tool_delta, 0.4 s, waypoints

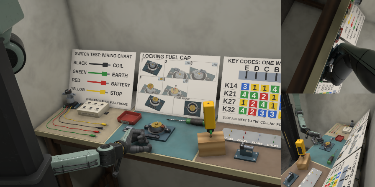R -104 939 1323, 90 34 28, -29 0 96, 6, tips 22 38 129, 24 74 131, 8 52 89, -13 49 80. Camera 949, -7 46 88, 99 16 0

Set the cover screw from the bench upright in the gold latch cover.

R496500499500500500505t500496500i499504500m500500500r500500500
